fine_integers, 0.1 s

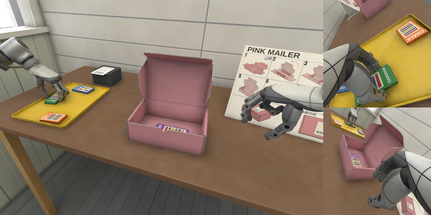R 538 -332 152, 14 22 -97, 52 81 26, 44, tips 14 21 134, 26 81 135, 7 81 136, -11 43 71. L 589 469 20, 0 0 -100, -31 95 0, 46, tips 13 -18 134, 25 -81 135, 7 -81 135, -11 -43 67. Base. Camera 122 -234 411, 79 31 -52, 38 -92 3
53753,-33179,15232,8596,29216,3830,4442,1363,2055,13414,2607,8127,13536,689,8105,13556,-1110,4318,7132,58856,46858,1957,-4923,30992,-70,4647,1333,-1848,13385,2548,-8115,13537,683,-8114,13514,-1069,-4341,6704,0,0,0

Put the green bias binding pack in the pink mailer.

53784,-33145,15226,8595,29217,3844,4448,1402,2073,13388,2651,8069,13559,654,8152,13483,-1112,4317,7141,58867,46855,2260,-4917,30988,-33,3136,1434,-3754,13080,2443,-7052,13348,658,-7246,13310,-1069,-4390,6404,-6,2,0
